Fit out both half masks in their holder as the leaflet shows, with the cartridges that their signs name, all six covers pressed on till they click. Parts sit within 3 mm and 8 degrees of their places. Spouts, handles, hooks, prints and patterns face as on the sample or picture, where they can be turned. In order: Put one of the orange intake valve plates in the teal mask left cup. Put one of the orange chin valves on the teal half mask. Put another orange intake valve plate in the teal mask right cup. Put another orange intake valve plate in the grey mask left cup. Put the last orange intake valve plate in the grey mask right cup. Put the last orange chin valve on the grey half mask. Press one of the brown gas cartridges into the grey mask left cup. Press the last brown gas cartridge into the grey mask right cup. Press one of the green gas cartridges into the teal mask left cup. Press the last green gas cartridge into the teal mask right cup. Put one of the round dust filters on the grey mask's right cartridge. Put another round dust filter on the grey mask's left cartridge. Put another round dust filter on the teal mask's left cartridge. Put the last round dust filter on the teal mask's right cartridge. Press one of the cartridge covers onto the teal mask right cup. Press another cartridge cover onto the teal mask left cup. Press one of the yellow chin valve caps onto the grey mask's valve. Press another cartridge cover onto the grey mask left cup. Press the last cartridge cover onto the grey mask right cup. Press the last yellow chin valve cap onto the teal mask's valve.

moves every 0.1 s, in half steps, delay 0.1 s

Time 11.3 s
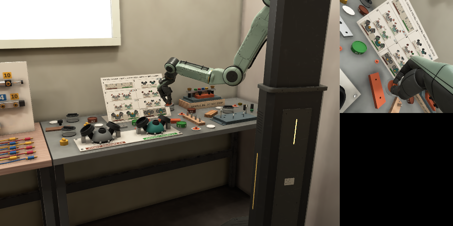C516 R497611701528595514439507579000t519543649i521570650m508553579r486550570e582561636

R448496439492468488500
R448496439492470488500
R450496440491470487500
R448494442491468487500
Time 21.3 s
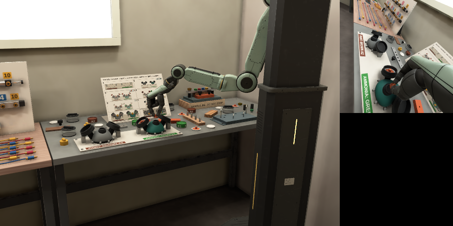C516 R482615652500600500406500534000t519544648i522568650m508554575r486551567e595567624

R501506499500502500500
R500514500
R500520500501502499500
R500520500
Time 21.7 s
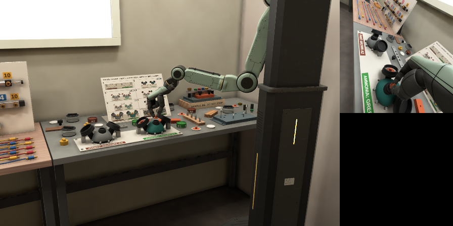C516 R482618652500600500406500535000t519544648i522568650m508554575r486551567e595567624

R501516499
R503512500
R500508500
R500506500
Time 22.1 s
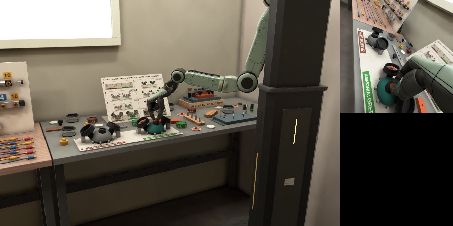C516 R482621652500600500407500536000t519544648i522568650m508554575r486551567e595567624

hold
R500506500500500500500
hold
hold
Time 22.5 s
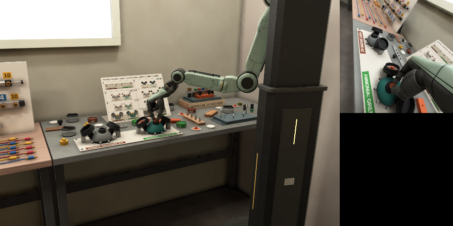C516 R482621652500600500407500536000t519544648i522568650m508554575r486551567e595567624

Rt501505499i501495499
R500502500t500502500i500498500
Rt500499500i500501500
hold
R503502500t500499500
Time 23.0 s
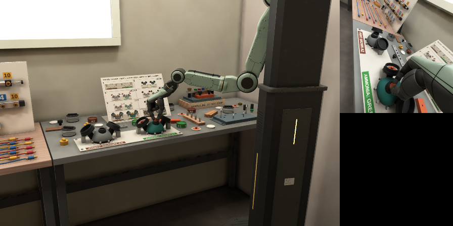C516 R482621652500600500407500536000t519543648i522569650m508554575r486551567e595567624

R503498500t500499500i500501500
R500492500t500497500i499503500
R500486500t501501500i500502500m500498514r500497513
R500480500t501504500i500501500
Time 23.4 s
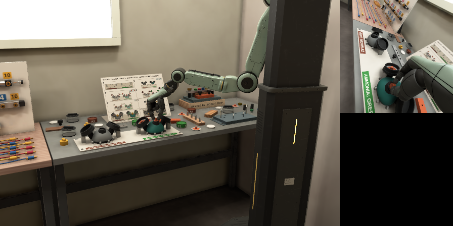C516 R482620652500600500407500536003t519541648i521571650m508554576r487551567e595567624

R500482500i500501500
R499488501t500504500
Rt500503500
R500502500t500503500i500501500
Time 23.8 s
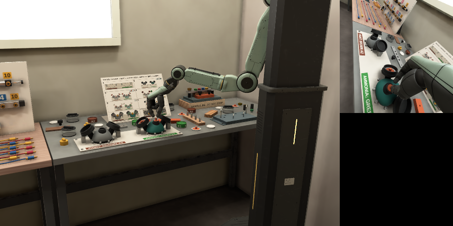C516 R482617652500600500407500536000t520546648i521572650m508552589r487548580e595567624

R500506500t500503500
R500512500t500503500
R500516500t500501500
R500516500t500502499i500496499m500500499r500500499
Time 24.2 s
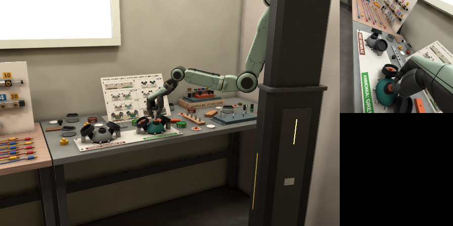C516 R482618652500600500407500536000t520549648i522573650m508552589r487548580e595567624

R501520499t501506498i501491498m500500496r500500496
R500522500t501509497i501489497
R500520500t501507497m500500496r500500496
R501518501t500503499i500498499m500500496r500500497
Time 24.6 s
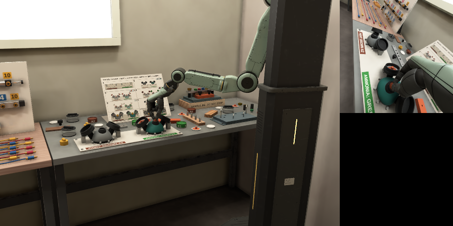C516 R482620651500600500407500536000t520552647i522567649m508552586r487548576e595567624

Rt500502500i500499500m500500496r500500497
Rr500501498
hold
hold
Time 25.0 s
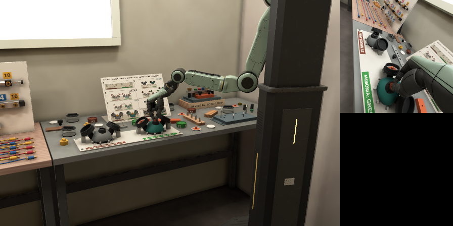C516 R482620652500600500407499536000t519552647i522569649m508552581r487549573e595567624

R501508501
R501498501i501497499
R500488500
R501480501
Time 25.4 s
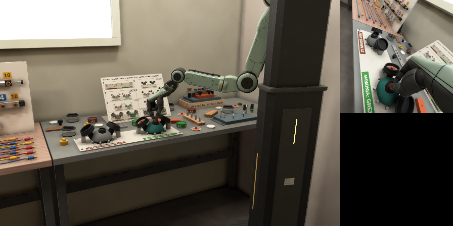C516 R482620652500600500407500536000t519552647i522568649m508552581r487549573e595567624

R504474502t500497500i499500500m500500502r500500502
R513472502t500489501i499506501m500499504r500499505
R532470511500506500500t500484501i498509501m500498505r500499506
R553468519500512500500t500486501i499508501m500499504r500499505
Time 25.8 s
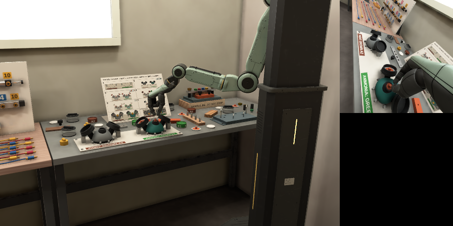C516 R484614652500600500407500536000t519546648i521571650m508552584r487549576e596567624

R567470522500522500500m500500503
R574474524500530500500r500500501
R574480524500534500500m500501502
R571488524499536499500
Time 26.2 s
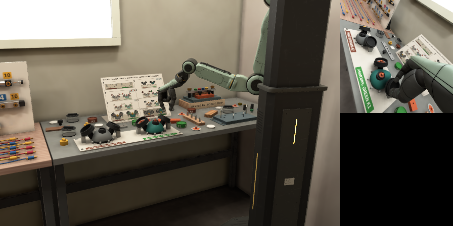C516 R499607657499600500415499553010t519535649i521577650m508551588r487548580e607569622

R570498525500536497500m500501501
R571508527500536497500
R571518524501536499500
R569526521501536499500
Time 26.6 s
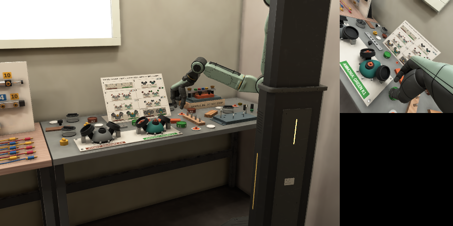C516 R515608663500600500433500574011t519535649i521577650m508552589r487548580e617570619

R563536521501536499500
R559544522501536499500
R556552519500536500500
R555558517500532500500
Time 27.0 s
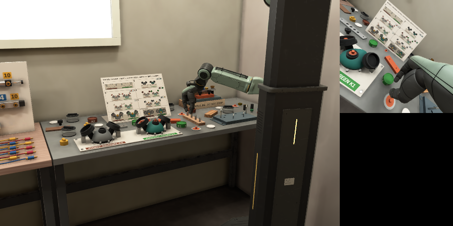C516 R529616667500600500455500590011t519535649i521577650m508552589r487548580e627570616

R548560516501524499500
R539560513500516497500
R524550508
R511534503500502500500
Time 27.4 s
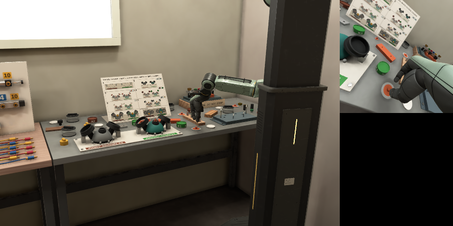C516 R539629670500600500471501596011t519535649i521577650m508552589r487548580e632569613

R504516502
hold
R500500500
hold
R500502500
R500510500
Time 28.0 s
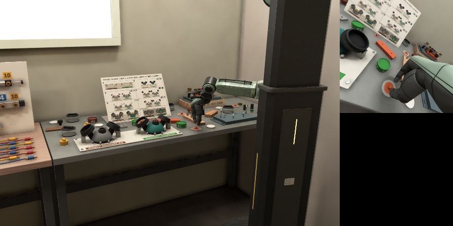C516 R540632671500600500471500596011t519535649i521577650m508552589r487548580e633569613

R500518500
R499524499503500500500
R499524499t500502500i500497500
R500520500500500500500t500505500i501494500
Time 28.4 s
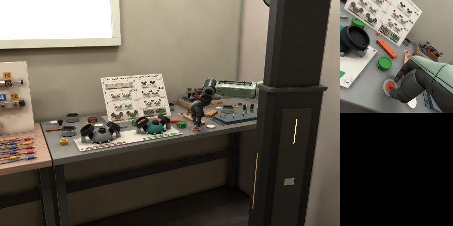C516 R539636671500600500471500596011t519535649i521577650m508552589r487548580e633569613

R500514500i501494500
R500508500t500505500i501494500
Rt500504500i500494500
Rt500504500i500494500
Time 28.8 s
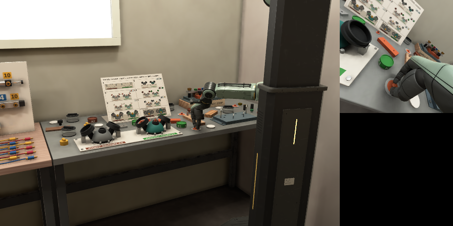C516 R539639671500600501471499596003t520540649i522571651m508552589r487548580e632569613

Rt500501500i500497499
Rt501505498i501495498m500500499r500500499
Rt501507498i501494498m500500496r500500496
R501498499i501493498
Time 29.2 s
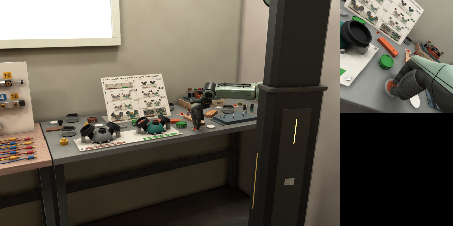C516 R539639671500600501471499596001t519540649i522568651m508552589r487548580e632569613

R501490499m500500496r500500496
R500478500m500500496r500500497
R501468501m500500496r500500497
R501468501m500500496r500501497
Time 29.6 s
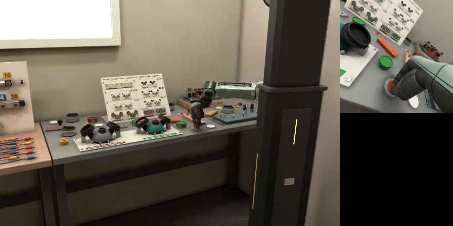C516 R539637671500600501471500596000t520541649i522568651m508552584r487548575e633569613

R500472500
R499484499
R500494500m500501499r500501498
hold
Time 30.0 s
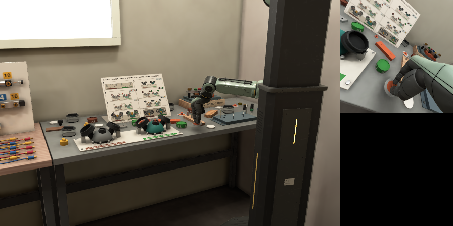C516 R539631671500600501471500596000t520541649i522568651m508552580r487549572e633569613

hold
R492490500
R483480499499498501500
R469472499497492508500
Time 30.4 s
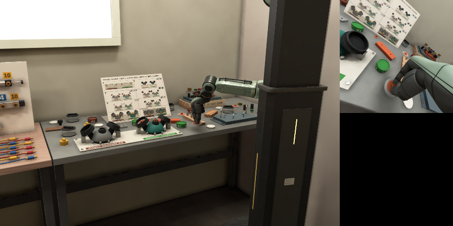C516 R539630671500600501471500596001t520541649i522568651m508553579r487550570e633569613

R458472501494486514500
R452474501492480518500
R450478500491474522500
R452480501492474527500
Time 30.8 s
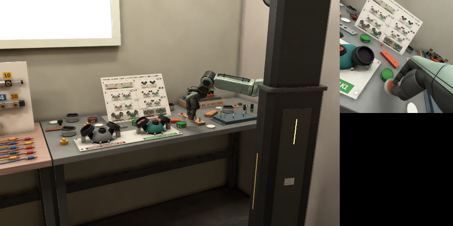C516 R530624671491600496461500592001t520541649i522568651m508553579r487550570e630570614

R452478501493476528500
R453480500495476527500
R453480500495476527500
R453482500496476528500
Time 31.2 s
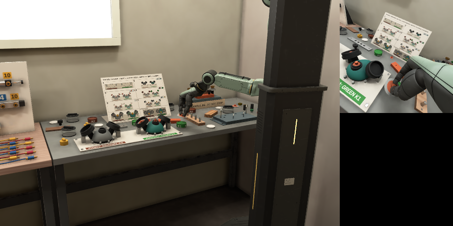C516 R518619670474596487444496583001t520541649i522568651m508553579r487550570e629570613

R452482501498478527500
R449484501498482524500
R446488498499486520500
R458500496500492511500
